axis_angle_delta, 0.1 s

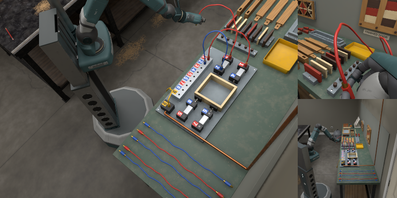R 672 13 1023, 37 43 -82, 78 -62 2, 1, tips 18 35 106, 19 57 108, 7 45 63. Base. Camera 326 -1014 2100, -3 50 -87, 96 -22 -16

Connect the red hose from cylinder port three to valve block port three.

position: -1.9 -4.0 2.5; rotation: -0.20 -0.25 -0.95 3.6; gripper: 0.1; thumb: 0.2 1.9 -1.3; index: 0.4 -2.0 -1.5; middle: 0.0 0.0 0.1
base: 0.0 0.0 0.0
